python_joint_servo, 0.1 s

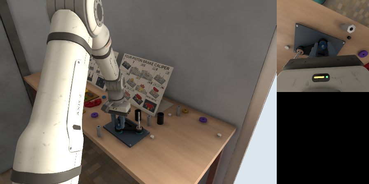R joints -32 35 109 0 36 12, 490 270 49, 0 0 -100, -34 94 0, 31. Torso joints 519. Base. Camera 46 -217 571, 68 56 -47, 63 -78 -1
arm.servo_j([-0.561, 0.603, 1.902, -0.001, 0.637, 0.210])
arm.gripper.move(0.031)
torso.move(0.519)
base.move(0.000, 0.000, 0.000)

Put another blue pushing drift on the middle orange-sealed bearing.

arm.servo_j([-0.561, 0.602, 1.904, -0.001, 0.635, 0.210])
arm.gripper.move(0.035)
base.move(0.000, 0.000, 0.001)
